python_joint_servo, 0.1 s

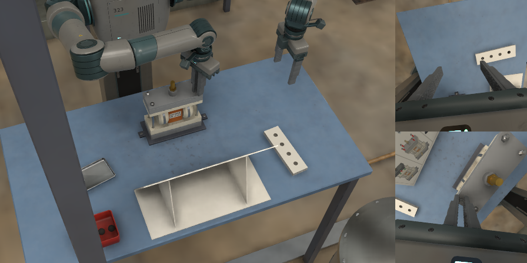R joints 111 4 -91 98 -69 88 -20, 485 100 1081, 0 -1 -100, -92 -40 1, 12. L joints 115 62 -94 104 107 -105 -48, 538 398 1119, 0 0 -100, 100 -3 0, 98. Torso joints 672. Base. Camera 1532 -393 2420, -53 26 -81, 39 92 3
right.servo_j([1.942, 0.068, -1.585, 1.708, -1.201, 1.543, -0.351])
right.gripper.move(0.012)
left.servo_j([2.016, 1.077, -1.639, 1.820, 1.861, -1.828, -0.831])
left.gripper.move(0.098)
torso.move(0.672)
base.move(0.000, 0.000, 0.000)

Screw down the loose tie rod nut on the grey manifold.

right.servo_j([2.007, 0.063, -1.660, 1.707, -1.149, 1.463, 0.250])
right.gripper.move(0.006)
left.servo_j([2.016, 1.077, -1.639, 1.817, 1.861, -1.828, -0.833])
